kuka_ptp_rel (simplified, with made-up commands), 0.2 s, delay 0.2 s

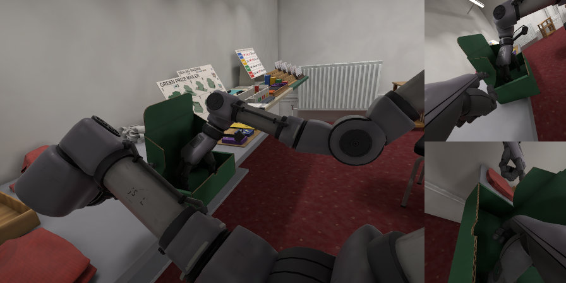R joints 39 -15 69 16 -81 -60, 648 -61 798, 14 -5 -99, 42 91 2, 67, tips 14 6 124, 24 87 125, 5 88 125, -11 41 64, -27 38 58. L joints 35 4 85 49 -86 -49, 634 152 856, 15 -26 -95, -48 82 -30, 0, tips 31 -82 89, 30 -143 98, 5 -40 64, -11 -38 59, -27 -36 54. Torso joints 366. Base. Camera 230 396 1150, 57 -74 -36, -81 -57 -11

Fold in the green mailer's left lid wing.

R: PTP_REL {A1 0.06, A2 -0.01, A3 -0.08, A4 0.01, A5 0.04, A6 0.00}
R: GRIP(65.7)
L: PTP_REL {A1 1.11, A2 -2.04, A3 -2.27, A4 -2.28, A5 1.95, A6 0.56}
L: SET_index({index_x 1.0, index_y -2.3, index_z -2.9})
